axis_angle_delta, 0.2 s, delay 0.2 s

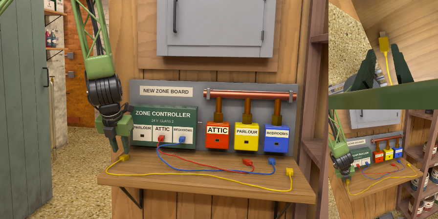R 656 197 32, 21 36 -91, 86 -51 0, 32. Base. Camera 595 -895 365, 18 97 -17, 98 -18 1

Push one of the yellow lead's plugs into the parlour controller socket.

position: 0.7 0.8 -2.6; rotation: -0.01 0.01 -1.00 3.5
base: 0.0 0.0 0.0
